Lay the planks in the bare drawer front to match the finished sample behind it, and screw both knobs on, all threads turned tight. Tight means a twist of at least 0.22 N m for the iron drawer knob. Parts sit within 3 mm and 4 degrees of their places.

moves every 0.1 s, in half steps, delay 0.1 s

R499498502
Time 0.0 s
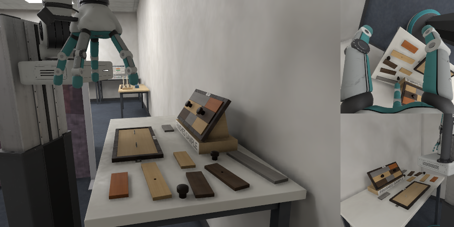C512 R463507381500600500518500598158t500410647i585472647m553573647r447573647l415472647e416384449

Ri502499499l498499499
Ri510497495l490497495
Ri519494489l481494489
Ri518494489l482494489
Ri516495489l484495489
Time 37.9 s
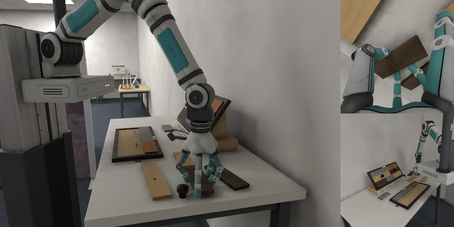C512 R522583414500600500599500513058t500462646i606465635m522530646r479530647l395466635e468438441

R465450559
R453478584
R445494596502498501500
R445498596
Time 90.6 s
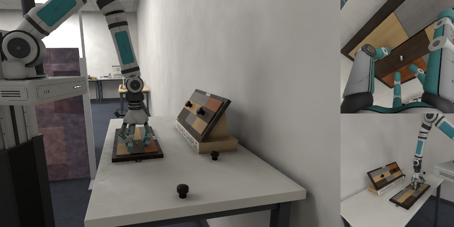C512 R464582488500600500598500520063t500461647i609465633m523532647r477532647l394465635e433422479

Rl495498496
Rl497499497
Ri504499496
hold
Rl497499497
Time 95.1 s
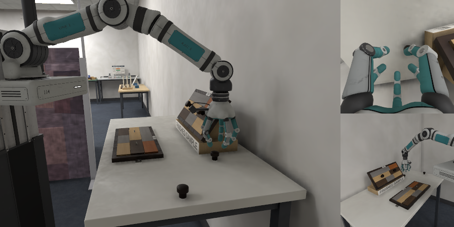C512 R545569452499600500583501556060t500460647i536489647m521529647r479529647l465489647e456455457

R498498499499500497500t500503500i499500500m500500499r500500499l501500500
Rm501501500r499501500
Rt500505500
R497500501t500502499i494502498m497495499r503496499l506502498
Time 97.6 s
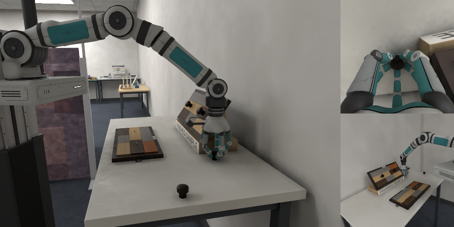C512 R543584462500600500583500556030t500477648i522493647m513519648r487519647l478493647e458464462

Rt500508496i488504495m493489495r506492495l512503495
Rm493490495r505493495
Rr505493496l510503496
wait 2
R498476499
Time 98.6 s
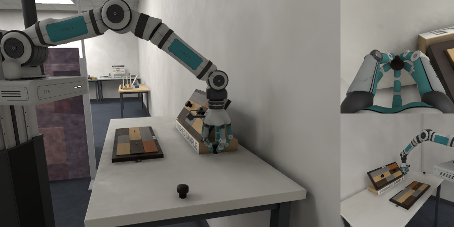C512 R543575459500600500583500556029t500478647i521493647m513518647r487518646l479493647e457459461

R467462480502470501500t500509496i487504494m493489494r507491495l512504495
R444478511500454500500t500510495i486504493m492487493r507490494l514504494
R428492531500444500500
R422498541500440500500
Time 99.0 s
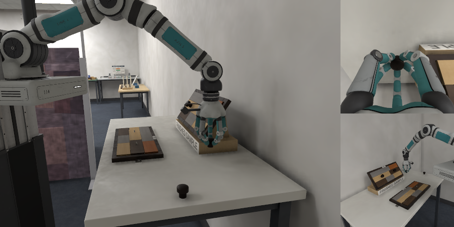C512 R535569458500600500565500576028t500478647i521493647m513518647r487518646l479493647e453448459

R422500541500440500500m492488493
R423500542499440502500
R427498545499440502500
R431498550500440500500
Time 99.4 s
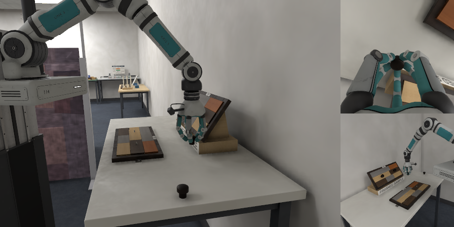C512 R519570467500600500525500597028t500478647i521493647m513518647r487518646l479493647e447436464

R431500552502440501500
R434500555501440503500
R436498556500442500500
R437500559500442500500
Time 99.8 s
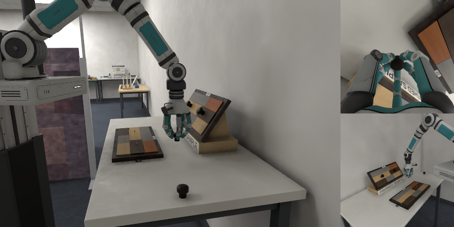C512 R505570479500600500481500598028t500478647i521493647m513518647r487518646l479493647e441429470

R437500561500440500500
R440498564502440501500
R440498564502440501500
R442500565500440500500
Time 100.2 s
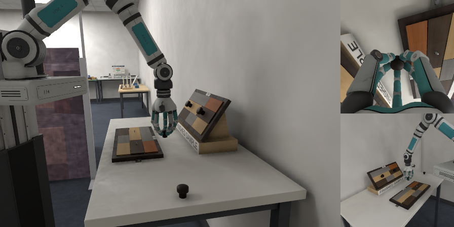C512 R492570493500600500440500580028t500478647i521493647m513518647r487518646l479493647e436424477

R442500565500440500500
R442500565502440501500
R442498565502440501500
R442498565500442500500
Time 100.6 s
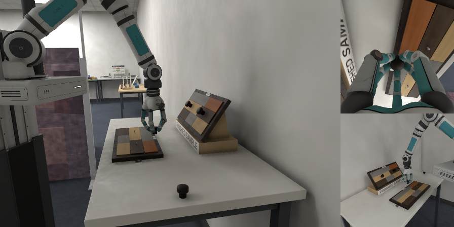C512 R480571507500600500411500545028t500478647i521493647m513518647r487518646l479493647e431421485

R444500566500442500500
R444500566502440501500
R442498565502440501500
R442498565500440500500
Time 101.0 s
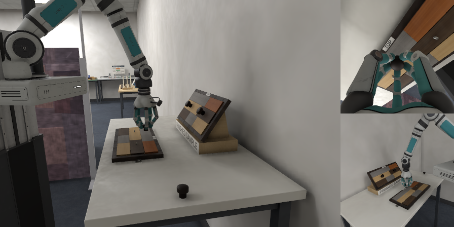C512 R468571522500600500400500502028t500478647i521493647m513518647r487518646l479493647e425420493

R442500565500442500500
R446500563502444501500
R450500556502448501500
R463502540502462501500
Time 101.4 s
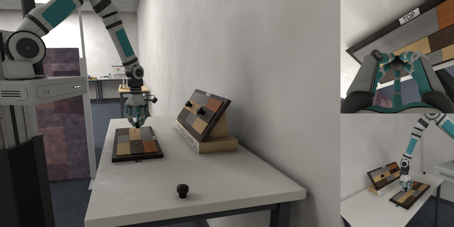C512 R456571536500600499408500460028t500478647i521493647m513518647r487518646l479493647e419420501

R476506525502476501500
R489504509
hold
hold
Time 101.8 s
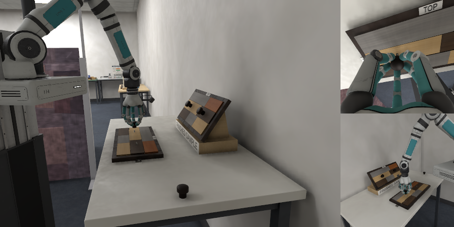C512 R452572541500600500416500446028t500478647i521493647m513518647r487518646l479493647e416421505

R498498499
hold
R498502499
R499506497t500509496r508490494l514504493
R499508497
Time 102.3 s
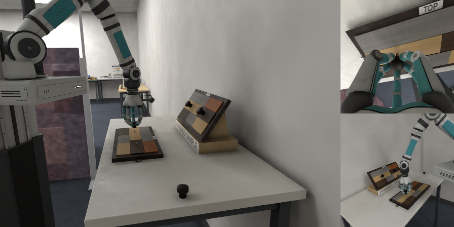C512 R452573541500600500415500447028t500478647i521493647m513518647r487518646l479493647e417421505

R498510496
R497508498
R498506499
R498504499
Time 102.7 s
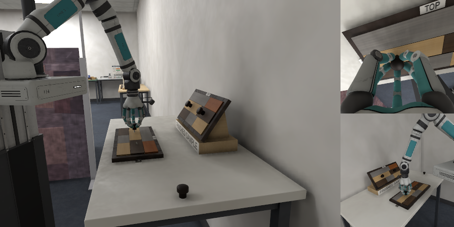C512 R452575540499600500415500447028t500478647i521493647m513518647r487518646l479493647e418422506

R498506496
R497506498
hold
hold
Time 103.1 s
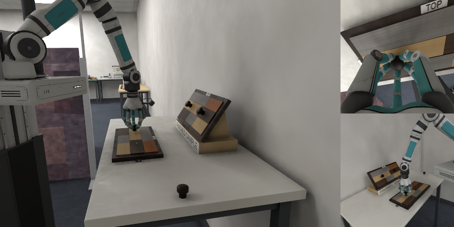C512 R452577540499600500415500447028t500478647i521493647m513518647r487518646l479493647e419423507

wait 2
R499500497
R499504497
R498504499
R500502500
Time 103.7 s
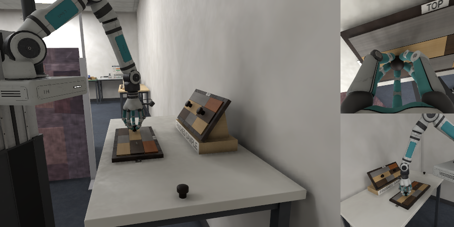C512 R452577540499600500415500447028t500478647i521493647m513518647r487518646l479493647e419424507

Ri488504494m493489494r507491494l512503494
Ri487505494m493488494r508489494l514503494
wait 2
R499500497500542500500i488504494r507490494l513503494
R499502497500588500500t500508496m493489494l512502494
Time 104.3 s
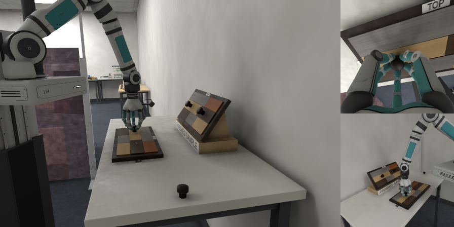C512 R452578541499600500415500447028t500478647i521494647m513518647r487518646l479494647e419424508

R499502497500606500500i489504495
R499500497500608500500t500507497m493490495r506491495l511502495
R499500497500608500500
R499500497498608499500m494490495
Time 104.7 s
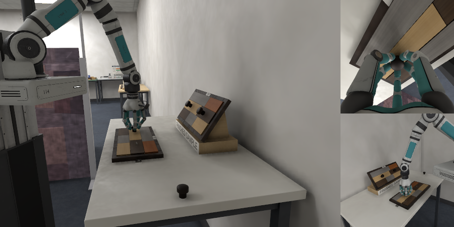C512 R452578540499600500401499514028t500478647i521493647m513518647r488518646l479494647e419424508

R498500499498608499500
R498500499500608500500
R499500497500608500500i490504495r505491495l511501495
R499500497500608500500m493491495
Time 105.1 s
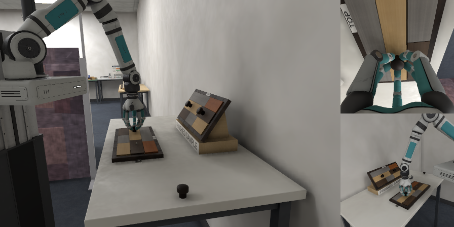C512 R452578541500600500441500580029t500478647i521493647m514518647r488518646l479494647e419424508

R499500497501608498500
R499500497501608498500
R498500499500608500500
R498500499500608500500
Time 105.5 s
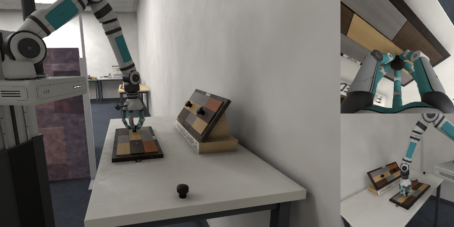C512 R452578540500600500516500599028t500478647i521493647m513518647r488518646l479493647e419424508

R499500497500606500500
R499500497500606500500
R498500499500606500500
R498500499501608498500
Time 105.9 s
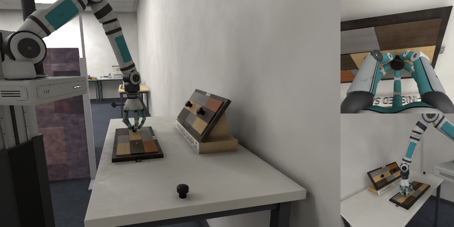C512 R452578540500600499582500558028t500478647i521493647m513518647r488518646l479493647e419424508

R498500499501608498500
R500500500500606500500
R501500498500606500500
R498500499501606498500
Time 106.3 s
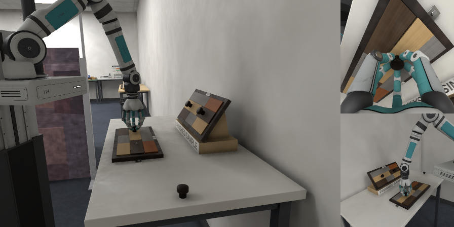C512 R452578540500600499598500482028t500478647i521493647m513518647r487518646l479493647e419424508

R498500499501606498500
R500500500500608500500
R500500500500608500500
R500500500501606498500
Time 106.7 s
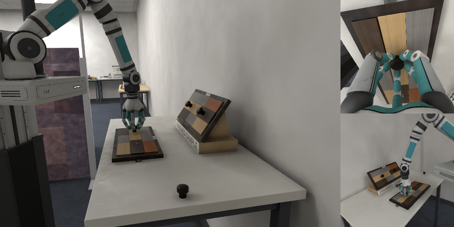C512 R452578540500600499556500417028t500478647i521493647m513518647r487518646l479493647e419424508

R500500500501606498500
R500500500500608500500
R501500498500606500500l510502496
R501500498501578498500
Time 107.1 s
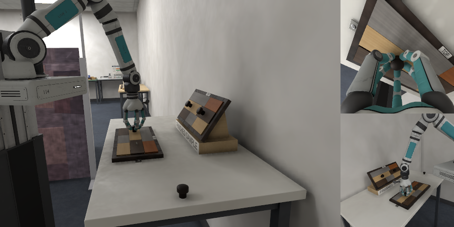C512 R452578540500600500480500402028t500478647i521493647m513518647r487518646l479493647e419424508

R500500500501538498500
hold
hold
Rr505492495
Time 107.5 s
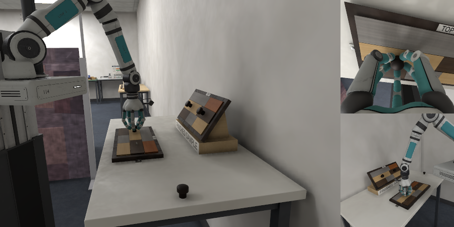C512 R452578540500600500446500416028t500478647i521493647m513518647r487518646l479493647e419424508

Rt500503499i495502498m497496498r503496498l505501498
Rt500499500i500499500m500499500r500500501l500500501
Ri501500500m501500500r500501500l499500500
Rt500499500m501500500l499499500
Ri501500499m501501499r500500499
Rt500498500i502499500r499501500l499499500
Rt500496500i504498500m502503500r497503500l496498500
Rm502503500
Rl497499500
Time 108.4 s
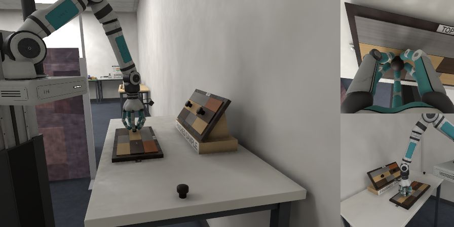C512 R452578541500600500446500416035t500475647i524493647m515521647r485521647l476492647e419424508

Rr500501500
R497498498m500500499r501499500l500500499
Rm500499500
R497500498500472500500i499500500
R497500498500430500500l501500500
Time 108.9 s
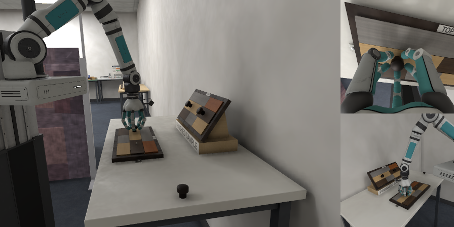C512 R452578541500600500447500415039t500472647i526492647m516522647r484522647l474491647e419424508

R497498498500402500500
R499498497500394500500t500501499
R499498497500394500500
R498498499500394500500
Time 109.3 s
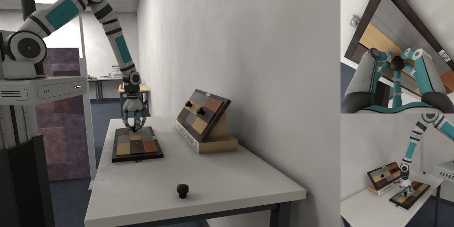C512 R452578540500600500507500400038t500473647i526492647m516522647r484522647l474491647e419424508

R498498499500394500500
R498498499500394500500
R498498499500394500500
R498498499500394500500
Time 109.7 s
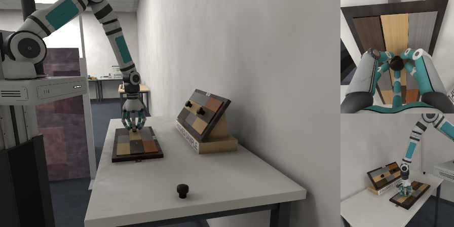C512 R452578541500600500576500435038t500473646i526492647m516522647r485522647l475491647e419424508

R498498499500394500500
R498498496500394500500
R498498496500394500500
R498498499500394500500
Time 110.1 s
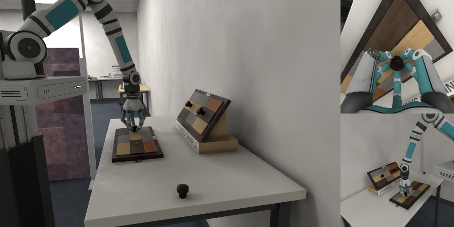C512 R452578540500600500600500508038t500473646i526492647m516522647r485522647l475491647e419424508

R498498499500394500500
R498498499500394500500
R498498499500394500500
R498498499500394500500
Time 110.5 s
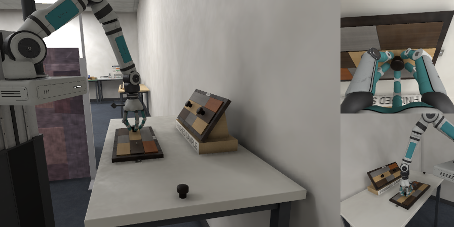C512 R452578540500600500564500577038t500473646i526492647m516522647r485522647l475491647e419424508

R498498499500394500500
R498498499500394500500
R498498499500394500500
R497498498500394500500
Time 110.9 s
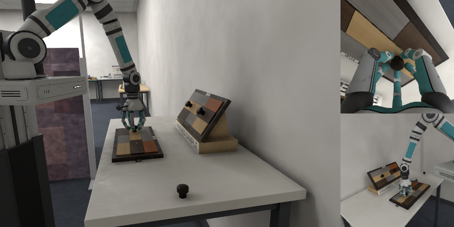C512 R452578541500600500491500600038t500473646i526492647m516522647r485522647l475491647e419424508

R498498496501394498500
R499498497501394498500
R498498499500394500500
R498498499500394500500
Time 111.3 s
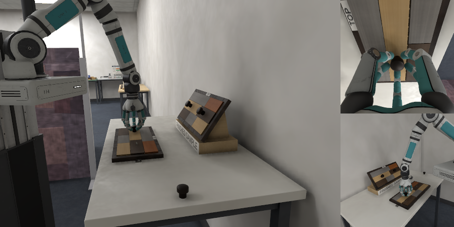C512 R452578540500600500423500563038t500473646i526492647m516522647r485522647l475491647e419424508

R498498499500394500500
R498498499500394500500t500502501i497501500m498497500r501498500l503501500
R498500499501394498500t500504501i494502500m496495500r503496500l505502500
R498500499501420498500t500505500
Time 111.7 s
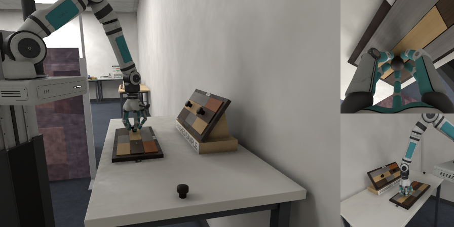C512 R452578541499600500401499489037t500474646i525492647m516521647r485521647l475491647e419424508

R497498498500498500500t500506500i494502500r503496500l505502500
R498498499500572500500t500502499i497501498m498497498r501498499l502501499
R498498499500602500500t500505498i492503496m495493496r504494497l507502497
R497498498500606500500t500507496i489504494m492490494r506491495l510503495
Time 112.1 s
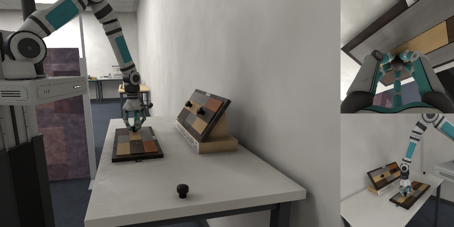C512 R452578541500600500402500481031t500477648i522493648m514519648r487519647l478493648e419424508

R498498499500608500500
R498498499500608500500r505492495
R498498499500606500500i490505495
R498498499500606500500m493492495
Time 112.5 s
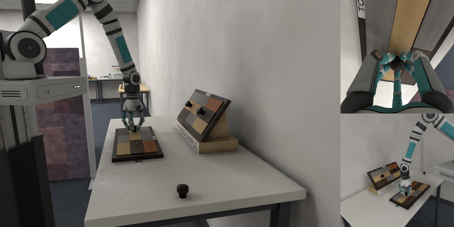C512 R452578540500600500418500557029t500478647i521493647m514518647r487518647l479493647e419425508

R498496499500608500500
R498496499500608500500
R498496499500606500500
R498496499501606498500
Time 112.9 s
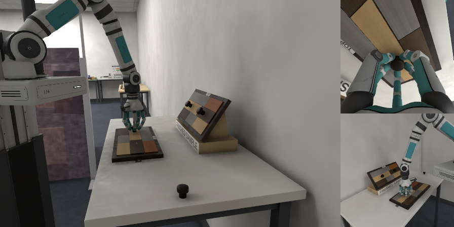C512 R452578540500600500483500599029t500478647i521493647m513518647r487518646l479493647e419425508

R498496499501606498500
R498496499500608500500
R498496499500608500500m493492495l510502495
R498496499500606500500
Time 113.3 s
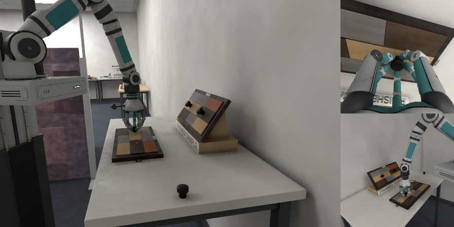C512 R452579540500600500558500581029t500478647i521493647m513518647r487518646l479493647e419425508

R498496499501606498500
R498496499501608498500
R498496499502606501500
R499496497502606501500
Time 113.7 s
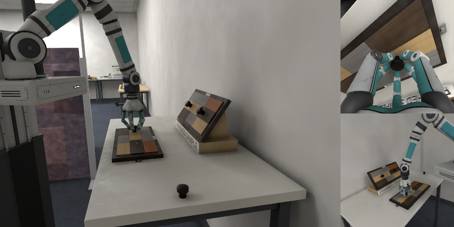C512 R452579540500600500599500515029t500478647i521493647m513518647r487518646l479493647e419425508

R499496497500608500500
R498496499500608500500
R498496499500606500500
R498496499500606500500
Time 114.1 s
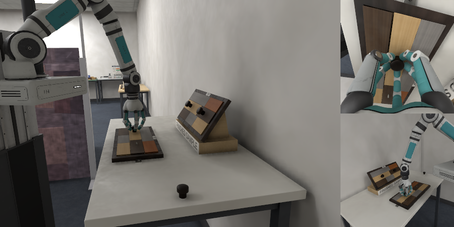C512 R452579541499600500580500440029t500478647i521493647m513518647r486518646l479493647e419425508

R498496499500606500500
R498496499498606499500
R498496499498606499500
R498496499501608498500
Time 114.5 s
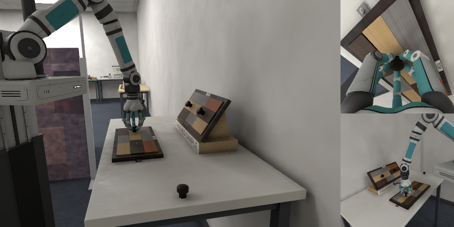C512 R452579541499600500514500401029t500478647i521493647m513518647r486518646l479493647e419425508

R499496497501604498500
R498496499500572500500
R498496499500530500500
Rt500506498i491504496m495492496r505494497l508502496
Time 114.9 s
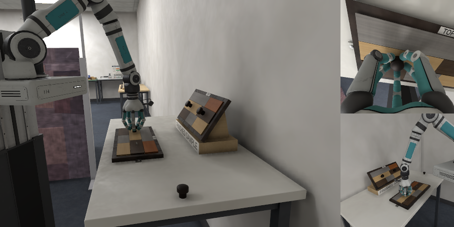C512 R452579541500600500447500415029t500478647i521493647m513519647r486518646l479493647e419425508

Rt500505498i493503497m496494497r504495498l507502497
hold
Ri493503496
hold
R499494497
hold
Ri492503496m495493496r505494496l508502496
Rt500506497m495492496r506493496l509502495
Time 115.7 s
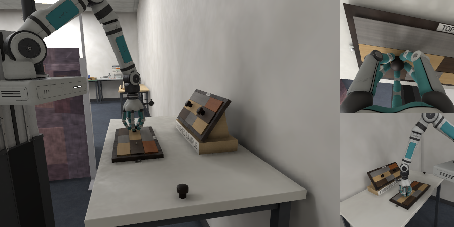C512 R452579540500600500445500417030t500478647i521494647m513519647r486519647l478493647e419425508

Ri491503496m494491496l510503495
Rt500504498i494502497m497495497r504496497l506502497
Rt500501500i499500500m499499500r501499500l501500500
Rt500499500i501500500m500501500r500501500l499500500
Rm501501500r500501500
Rt500499500i501500500r500501500l499500500
Rt500499500i502500500m501501500r499501500
Rt500496500i504499500m502503500r498503500l496499500
Rl497499500
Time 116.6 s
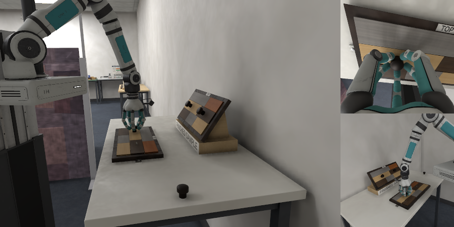C512 R452578540500600500445500417033t500476647i523493647m514520648r485520647l476492647e419424508

Rr499501500
Ri501499500
Rm501500499r501499499l501500499
hold
R497500498500484500500m500499499
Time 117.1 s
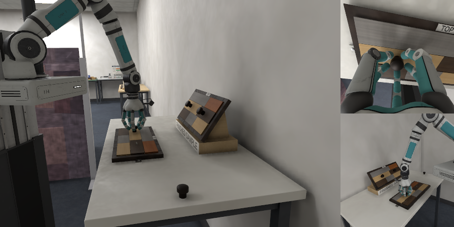C512 R452578540500600500445500417039t500472647i526492647m516523647r484522647l474491647e419424508

R497500498500444500500
R498498499500408500500
R498498499500394500500
R498498499500394500500
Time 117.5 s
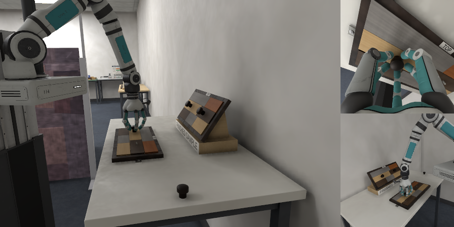C512 R452578540500600500489500401038t500472647i526492647m516522647r484521646l475492646e419424508

R498498499500394500500
R498498499500394500500t500501499
R498498499500394500500
R498498499500394500500
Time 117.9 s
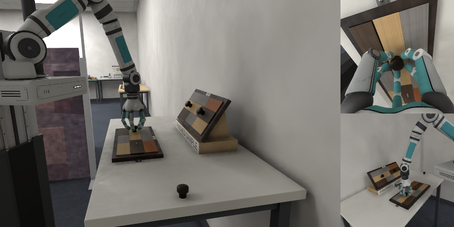C512 R452578541500600500563500422038t500473647i526492647m516522647r484521646l475492646e419424508

R499498497500394500500
R499498497500394500500
R497498498500394500500
R497498498500392500500
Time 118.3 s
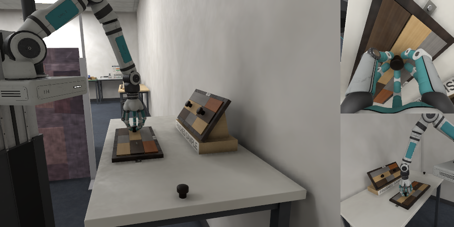C512 R452578540500600500600500490038t500473646i526492647m516522646r484521646l475492646e419424508

R498498499500392500500
R498498499500394500500
R498498499500394500500
R498498499500394500500
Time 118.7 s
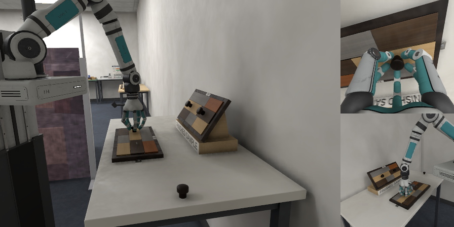C512 R452578540500600500576500565038t500473646i526492647m516522646r484521646l475491646e419424508

R498498499500394500500
R498498499500394500500
R499498497500394500500
R499498497500394500500
